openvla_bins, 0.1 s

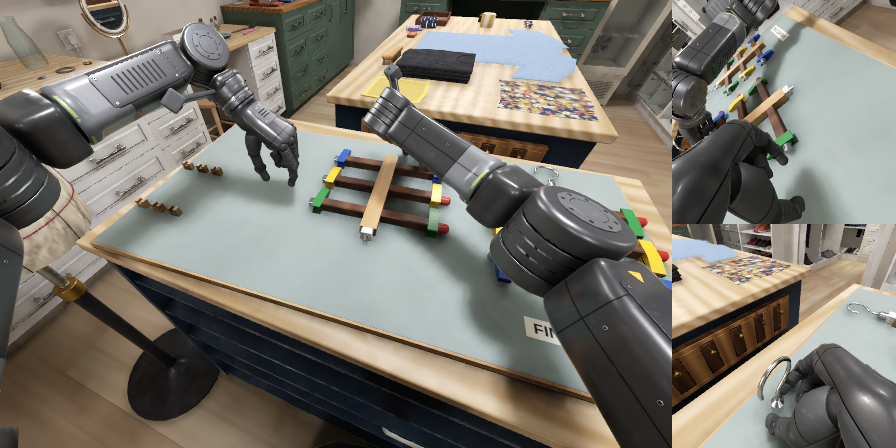R 194 -176 667, -1 14 99, 100 -5 1, 13, tips 16 27 125, 15 66 126, 6 43 74, -10 40 66, -21 40 59. L -112 -90 533, 2 70 72, -94 -23 25, 24, tips 16 -19 125, 16 -74 126, 6 -43 74, -10 -41 66, -21 -39 60. Base. Camera 390, -2 -69 -72

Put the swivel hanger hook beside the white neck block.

128 128 128 128 128 128 12 128 128 128 128 127 128 128 128 128 128 128 128 128 128 128 128 128 128 128 128 128 64 128 128 128 128 128 128 128 128 128 128 128 128 128 128 128 128 128 128
